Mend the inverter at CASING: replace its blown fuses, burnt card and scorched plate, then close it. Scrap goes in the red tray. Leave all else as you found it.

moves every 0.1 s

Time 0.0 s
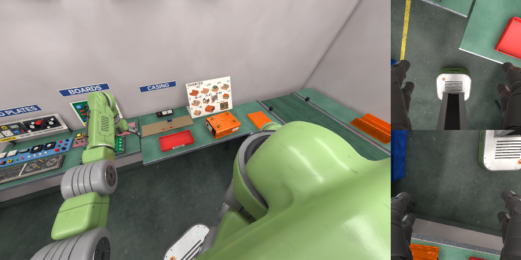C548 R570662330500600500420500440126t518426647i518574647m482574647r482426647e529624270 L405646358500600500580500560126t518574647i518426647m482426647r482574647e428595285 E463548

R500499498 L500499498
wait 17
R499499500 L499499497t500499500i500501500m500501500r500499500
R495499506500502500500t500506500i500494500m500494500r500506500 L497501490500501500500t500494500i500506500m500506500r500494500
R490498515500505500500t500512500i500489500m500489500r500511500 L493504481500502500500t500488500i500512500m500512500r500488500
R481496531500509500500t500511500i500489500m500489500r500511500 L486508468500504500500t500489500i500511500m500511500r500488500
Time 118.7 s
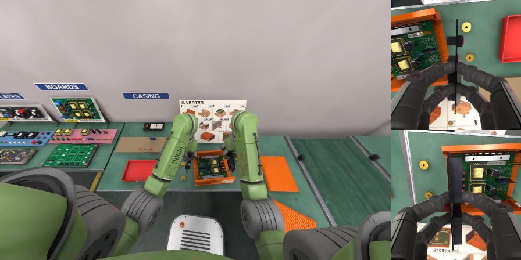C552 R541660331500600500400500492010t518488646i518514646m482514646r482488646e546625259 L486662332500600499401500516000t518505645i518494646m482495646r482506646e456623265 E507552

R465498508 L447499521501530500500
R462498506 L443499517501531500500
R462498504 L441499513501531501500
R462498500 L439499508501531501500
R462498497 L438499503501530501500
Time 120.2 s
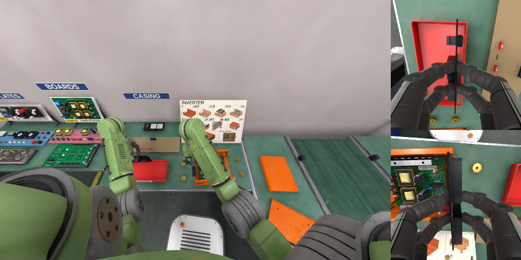C552 R495663325500600500400500492010t518488646i518514646m482514646r482488646e533622261 L413671334501600500500500600000t518505645i518494646m482495646r482506646e444623264 E507552

L501499499500500501500
hold
hold
hold
R502499499
L502498499
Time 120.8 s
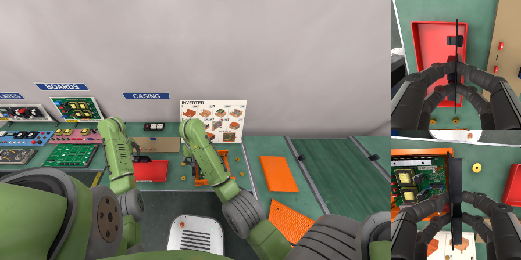C552 R495663325500600500400500492010t518488646i518514646m482514646r482488646e533622261 L413671334500600500500500600000t518505645i518494646m482495646r482506646e444624264 E507552

hold
Ri500457469m500457470
hold
hold
R501503498 L501502499
R501507498 L501506499
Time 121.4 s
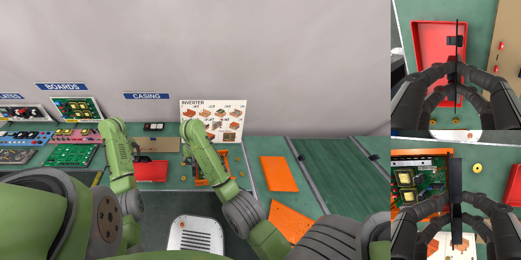C552 R495664324500600500400500492010t518488646i518513646m482514646r482488646e533622261 L414672334500600500500500600000t518505645i518494646m482495646r482506646e444624264 E507552

R501513499 L502512500
R501517500 L502517500
R501516499 L502519500
R501513499 L502518500
R501516499 L502514499
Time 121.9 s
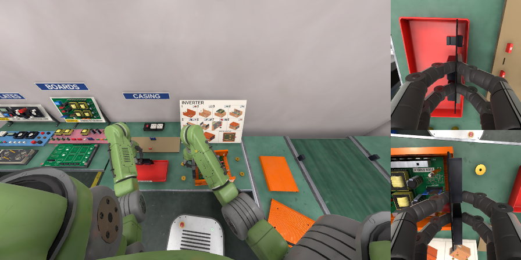C552 R495673325500600500400500492010t519488646i518514646m482514646r482488646e534627261 L414681335500600499500501600000t518505645i518494646m482495646r482506646e444628264 E507552

R501520500 L501510500t500479487i500532478m500532478r500468478
R501522499 L501504500t500492496i500512494m500512494r500488494
R501522499 Lt500501500i500499500m500500501r500501500
R501518499 L500498498501501500500t500501500m500499500
R501514499t500522488i500465479m500466480r500534480 L500499498t500501500i500499500m500499500r500501500
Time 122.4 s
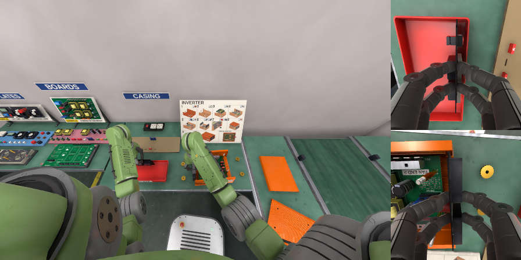C552 R495684325500600500400500492010t519488646i518514646m482514646r482488646e534633260 L414683334500600500501500600000t518508646i518492646m482493647r482508647e444630264 E507552

R500507499t500508497i500487495m500487495r500513495 L501500497500500500500t500501499i500499499m500498499r500501499
R500501499t500499500i500500501m500500501r500500501 L501500496t500505499i500494499m500494499r500505499
Rt500499500i500501500m500501500r500499500 L501501493t500513500i500487500m500486500r500512500
Rt500499499i500501499m500501499r500499499 L501502490t500517501i500483501m500483501r500516501
Rt500499499i500502499m500502499r500499499 L501504489t500518501i500482501m500482501r500518501
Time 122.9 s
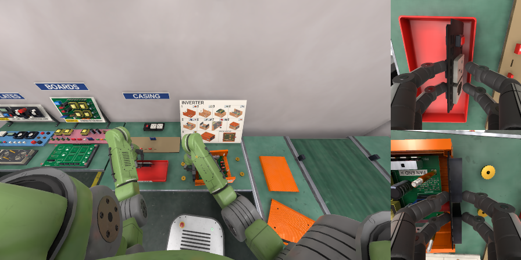C552 R495686325500600500400500492016t519485646i518516646m482516646r482484647e534634259 L414684331500600500501500600029t518523646i518478646m482478647r482521647e445630261 E507552

R501497499t500495499i500505499m500505499r500495499 L500505490t500517500i500482500m500482500r500518500
R501485499t500494501i500505500m500505500r500494500 L501506490t500511500i500488500m500488500
R501473499t500496501r500495500 L501506492
R501467499 L501507492r500503500
R501469499 L501508492
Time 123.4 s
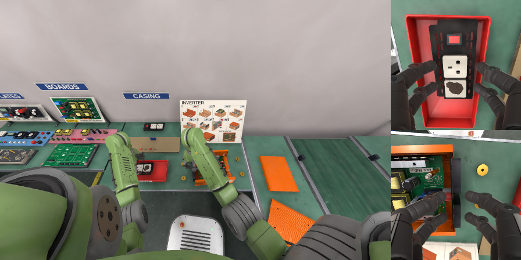C552 R495674325500600500400500492026t519479646i518521646m482521646r482479646e534630260 L414688327500600500501500600057t518537646i518464647m482464647r482536646e446632257 E507552

R501481499 L500507494
R501493499 L500506496
L501506497
R500500499 L501506498
L501505498
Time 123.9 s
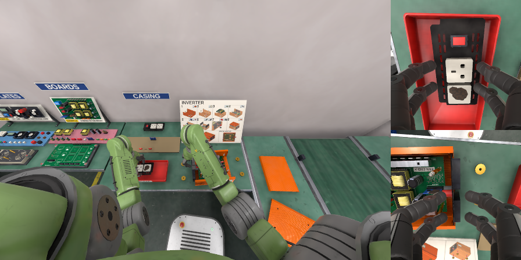C552 R495671325500600500400500492026t519479646i518521646m482521646r482479646e534627261 L414692326500600500501500600057t518537646i518464647m482464647r482537647e447633256 E507552

L501504498
L501503496
L500502494
L500501492
L501498493
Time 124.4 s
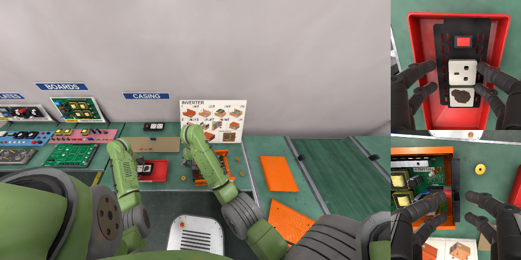C552 R495671325500600500400500492026t519479646i518521646m482521646r482479646e533627261 L414694323500600500501500600057t518537646i518464647m482464647r482537647e448634254 E507552

L501486496
L501476499
L501482500
L501493500
hold
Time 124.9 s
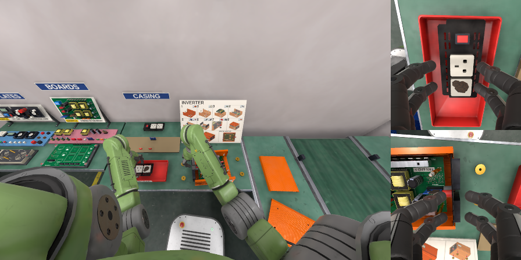C552 R495671325500600500400500492026t519479646i518521646m482521646r482479646e533627261 L414687323500600500501500600057t518537646i518463647m482464647r482537647e448631254 E507552

hold
R509499499 L506496503501497500500t500498500i500503500m500503500r500497500
R520499500 L515491508502493501500t500492500i500508500m500508500r500492500
R535499500 L528485516504488501500t500488500i500512500m500512500r500488500
R550499501 L541480522506483501500t500488500i500512500m500512500r500488500
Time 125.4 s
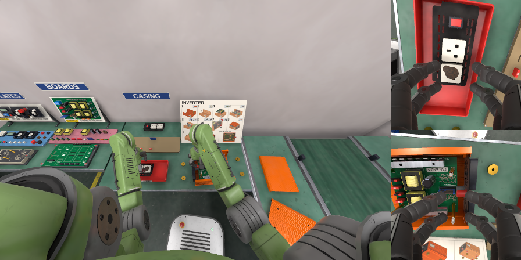C552 R506671325500600500400500492026t519479646i518521646m482521646r482479646e537628258 L423682329498600504487496599039t518528646i518472647m482472647r482528647e448632254 E507552

R559499501 L551477526506480501500t500496500i500506499m500506499r500494499
R562498501 L556477526507479501500t500482494i500526490m500526490r500474490
R563498502 L562480525507479500500t500497500i500503500m500503500r500496500
R563499502 L567484522508479499500t500488496i500517494m500518494r500483494
R563499502 L571489518508479499500t500506503i500491504m500491504r500509504
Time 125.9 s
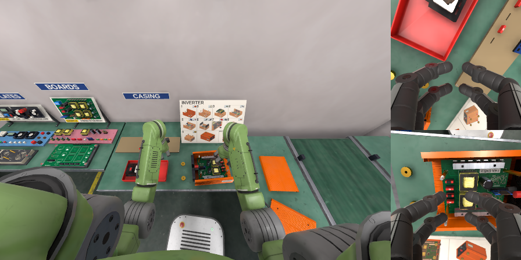C552 R539671326499600500400499492026t519479646i518521646m482521646r482479646e546627252 L456672342493598516450483585007t518514643i518490642m482491643r482510642e450633259 E507552

R563498502 L574494513508479498500i500492503r500508503
R563498502 L576497506508479497500
R564499501 L576499500509479497500
R564499501 L573500495509480497500
R563498502 L570500490509480496500
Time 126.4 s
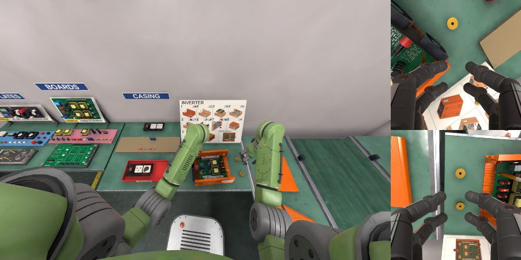C552 R573670327499600500400499492026t519479646i518521646m482521646r482479646e552625254 L496671344487595527422473556025t518521647i518480646m482480646r482520646e460636266 E507552

R562498502 L565500485509480495500
R561498502 L560500482509480495500
R554498502 L555500479509480494500
R545498501 L550500477509481494500
R531498501 L545500476510481494500
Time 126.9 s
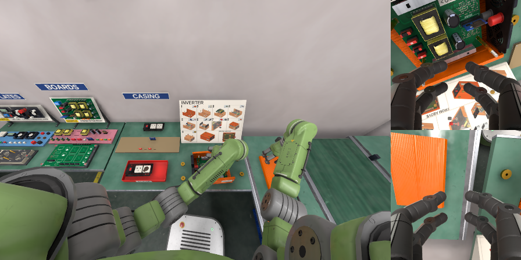C552 R602670328499600500400499492026t519479646i518521646m482521646r482479646e562622263 L527671333483591538405474518025t518521647i518480646m482480646r482520646e475637268 E507552

R518498500 L540501476510481493500
R507498499 L532505479509483493500
R501498499 L524511484507486494500
L514521490504492496500
L505526496
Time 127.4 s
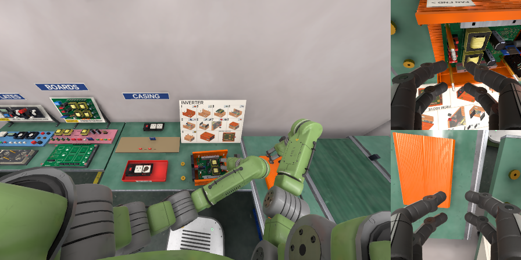C552 R605669328500600500400500492026t519479646i518521646m482521646r482479646e564621265 L541678325480587546402482492025t518521647i518480646m482480646r482520646e484638266 E507552

L500522499
L499514499
L498507499
hold
hold
L499499499
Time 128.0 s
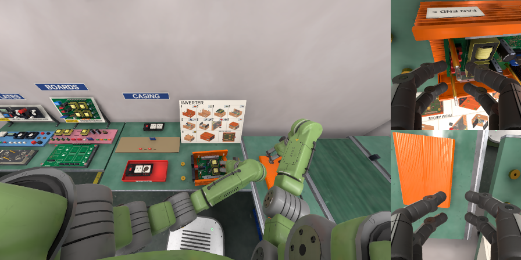C552 R605669328500600500400500492026t519479646i518521646m482521646r482479646e564621265 L541684325481587545402483492025t518521647i518480646m482480646r482520646e483640265 E507552

hold
hold
R498499500 L498499499
R497499500 L497499500
Re498492498
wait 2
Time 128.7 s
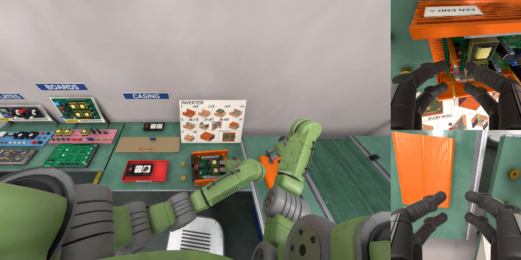C552 R605670329500600500400500492026t519479646i518521646m482521646r482479646e564620264 L540684326481587545402483492025t518521647i518480646m482480646r482520646e483640265 E507552

hold
L500508499
L500516499
L500516499
L499512499
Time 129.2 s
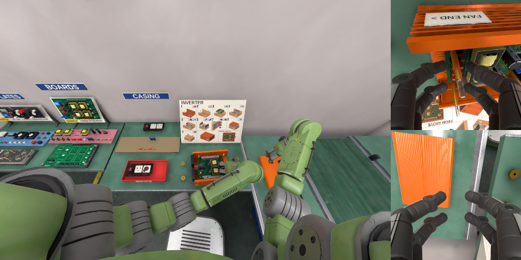C552 R605670329500600500400500492026t519479646i518521646m482521646r482479646e564620264 L541689326481587545402483492025t518521647i518480646m482480646r482520646e483641265 E507552

L499510499
L499508499
hold
Lt501499500
Lt501500500i500502500m500502500r500498500
Li500504500m500504500r500496500
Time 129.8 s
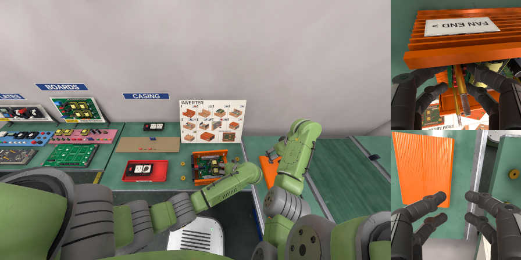C552 R605670329500600500400500492026t519479646i518521646m482521646r482479646e564620265 L541692326481587545402483492026t518522647i518480646m482480646r482520646e483641265 E507552

Li500504500m500504500r500496500
Li500504500m500504500r500496500
Li500504500m500504500r500496500
Li500504500m500504500r500496500
Li500505500m500504500r500496500
